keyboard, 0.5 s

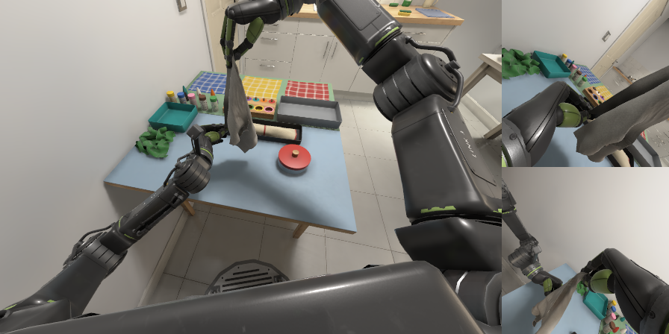R -43 160 435, -40 90 -16, -89 -42 -16, 0, tips 14 53 121, 23 54 126, 4 45 124, -13 47 121, -27 49 109. L -85 359 433, 65 26 72, 74 -1 -67, 0, tips 13 -45 124, 22 -52 126, 3 -48 125, -13 -47 122, -28 -49 109. Base. Camera 517, 0 79 61, 100 0 0

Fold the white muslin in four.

-
